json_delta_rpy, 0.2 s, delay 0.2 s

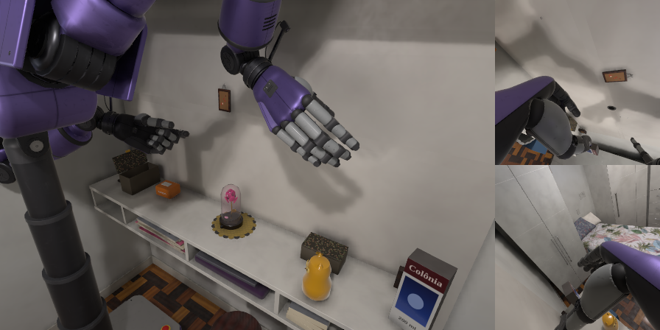R 480 -748 561, 52 -64 -57, -82 -57 -12, 168, tips 26 -19 216, 37 182 218, 7 183 219, -22 184 213, -49 181 180. L 440 -164 449, 11 -99 12, -79 -1 61, 37, tips 26 -36 217, 27 -123 219, 11 -76 129, -17 -70 115, -37 -68 103. Camera -253 -969 800, 74 51 -43, 57 -82 1

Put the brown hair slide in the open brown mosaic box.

{"left": {"position": {"x": -3.0, "y": 31.9, "z": -32.7}, "rotation": {"roll": 1.9, "pitch": 1.1, "yaw": 6.5}, "grip": 0.21}}
